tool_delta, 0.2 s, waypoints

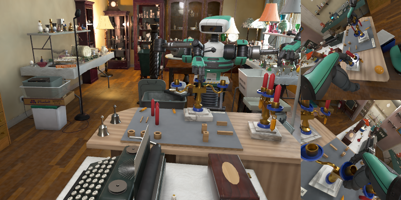R 306 335 1409, -1 100 -1, -5 -1 -100, 61, tips 16 10 125, 24 85 125, 7 86 125, -10 43 56, -22 42 51. L 814 237 1399, 4 100 1, 95 -4 32, 76, tips 15 -1 124, 24 -92 125, 6 -93 125, -10 -40 66, -21 -39 59. Base. Camera 609, 0 32 95, 100 0 0

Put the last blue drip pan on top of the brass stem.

R500500505502500500485t502516499i499486499m501499500r500499501l500500500 L500500500501501500499t500500500i500500500m500499500r500500499l500500500 B500500500
